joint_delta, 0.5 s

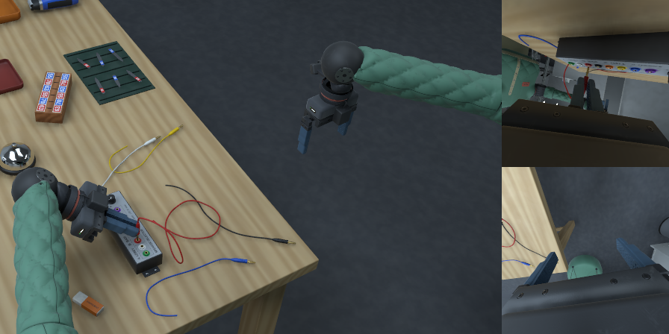R joints 98 41 -86 93 96 -99 53, 836 -202 162, 0 0 -100, 0 -100 0, 110. L joints 86 40 -88 63 147 -98 82, 893 252 77, -48 -72 -50, 83 -56 0, 7. Torso joints 467. Camera 83 742 1214, 51 -50 -70, -60 -79 12

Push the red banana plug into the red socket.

R500500500499500500500500 L495498499498494502498493
